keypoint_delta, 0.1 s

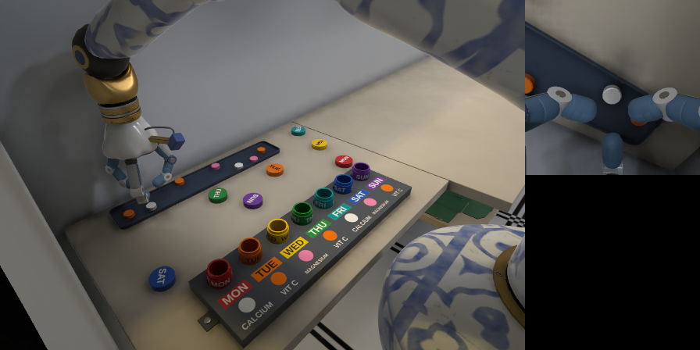R -234 349 482, 0 100 1, -73 1 -68, 29, tips 0 -23 133, 19 11 132, -19 11 133. Base. Camera 395, -3 56 83, 100 5 0

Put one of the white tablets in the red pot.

R500507501501501505497501496t500500500i500500500m500500501 B500500500
